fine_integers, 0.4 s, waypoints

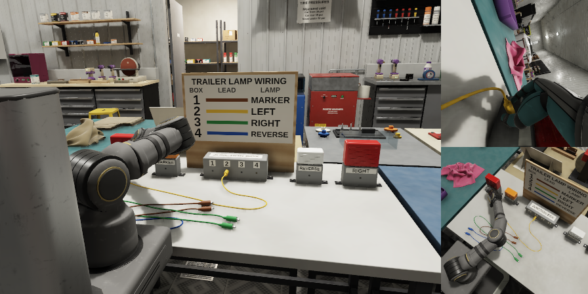R 621 268 40, 48 20 -86, 3 97 24, 16, tips 13 19 104, 13 60 105, 6 36 62. Base. Camera -447 -358 463, 94 20 -29, 21 -98 -3
62112,26795,4010,1176,26279,3117,1613,1336,1943,10442,1296,6013,10514,567,3619,6176,0,0,0

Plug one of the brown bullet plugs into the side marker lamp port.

57833,24885,7252,-467,26401,2087,1620,1346,1882,10489,1297,6025,10519,570,3625,6195,11,1,1
